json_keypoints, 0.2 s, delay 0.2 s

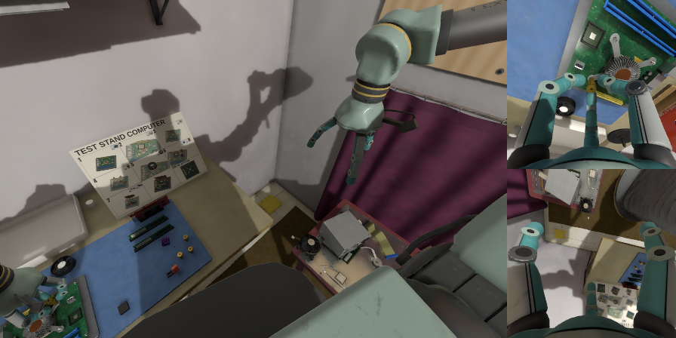R 340 -395 1145, 0 0 -100, 0 100 0, 142, tips 0 -82 147, 71 41 147, -71 41 147. L 435 389 864, 0 0 -100, -95 31 0, 22, tips 0 19 147, 17 -9 147, -16 -10 146. Base. Camera 98 -35 1473, 63 -30 -71, -43 -90 0
{"right": {"points": [340.2, -395.2, 1265.4, 340.1, -476.1, 1145.3, 340.0, -314.0, 1145.5], "thumb": [0.0, -81.8, 146.7], "index": [70.7, 40.8, 146.7], "middle": [-70.7, 40.8, 146.7]}, "left": {"points": [434.5, 388.5, 983.7, 414.5, 395.1, 863.7, 454.5, 382.1, 863.7], "thumb": [0.0, 19.2, 146.7], "index": [16.8, -9.4, 146.5], "middle": [-16.0, -9.5, 146.3]}, "base": [0.0, 0.0, 0.000]}

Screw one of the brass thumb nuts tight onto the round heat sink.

{"right": {"points": [340.2, -395.2, 1265.5, 340.1, -475.9, 1145.2, 339.9, -313.8, 1145.7]}, "left": {"points": [434.9, 389.3, 983.5, 420.5, 394.7, 863.5, 448.9, 384.2, 863.4], "thumb": [0.0, 12.1, 146.8], "index": [10.8, -6.6, 146.6], "middle": [-10.9, -6.4, 146.4]}}
